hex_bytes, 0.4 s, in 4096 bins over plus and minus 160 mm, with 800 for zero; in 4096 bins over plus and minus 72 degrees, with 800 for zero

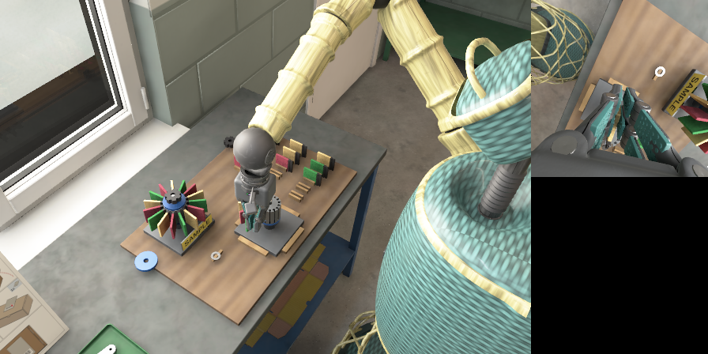R -21 896 707, 0 100 0, -92 0 39, 6. Camera 1046, 0 73 69, 100 0 0

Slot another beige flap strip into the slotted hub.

8007FD8227FC803800FFF
